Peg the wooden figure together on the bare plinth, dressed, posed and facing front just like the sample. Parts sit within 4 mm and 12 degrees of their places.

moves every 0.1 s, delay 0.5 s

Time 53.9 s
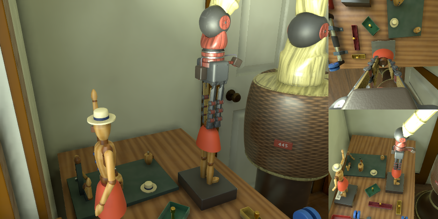C521 R533578438500600499458501591029e588427474

R501501501500500500500
hold
hold
hold
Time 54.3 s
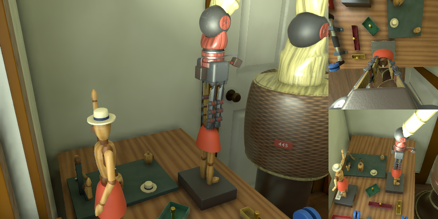C521 R533578438500600499459501591029e588427474

R500492501
R497482499500499501500
R489478495500495501517
R478484490500489500500
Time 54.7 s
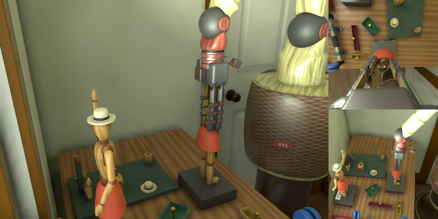C521 R533579438500600499458501591044e588427474

R470495487500484500500
R467501487500482500500
R469504489500481500500
R470504492500481500500
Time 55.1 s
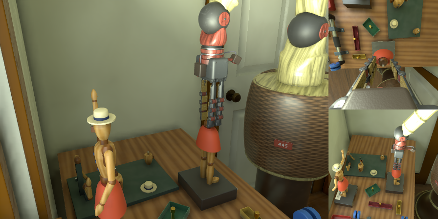C521 R532575437499600499457501590044e589426475

R470505493500481501500
R470506493500481501500
R471507494500481501500
R470508495500482501500
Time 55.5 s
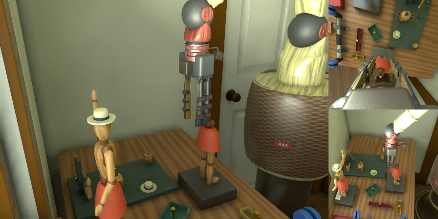C521 R520573432500600499438501578052e584428472

R470509496500482501500
R470510496500481501500
R471511497500481501500
R472511498500481501500
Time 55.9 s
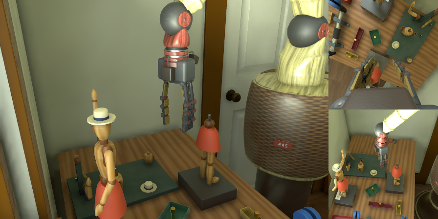C521 R507576429501600499419501558061e574434468

R471512499500481501500
R471512500499481501500
R472514501499482501500
R473515502500482501500
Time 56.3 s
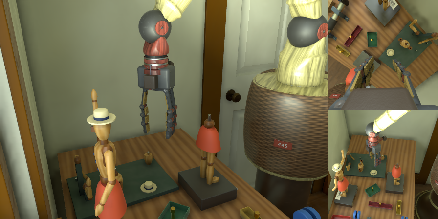C521 R494581427501600500406501534061e564441465

R474516502500481501500
R475517502500481502500
R476518503500481502500
R478520504500482501500
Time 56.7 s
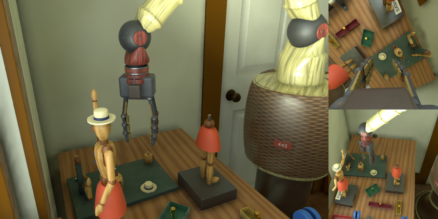C521 R481587427502600500400502507061e555449463

R482520504500484501500
R486521504500486501500
R491519503500490501500
R496517502500494501500
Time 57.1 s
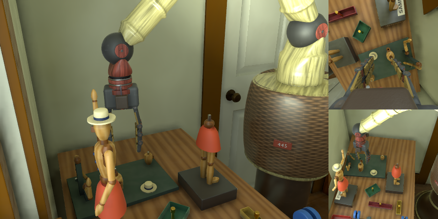C521 R469595428501600500402501480061e546459462

R499511501
hold
hold
hold
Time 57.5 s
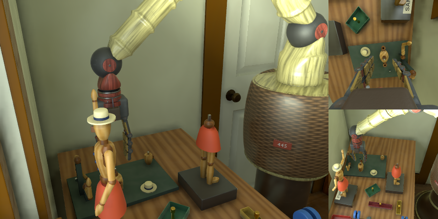C521 R462604430501600500409501459061e539468462

hold
R502509501
R502521501
R503531501
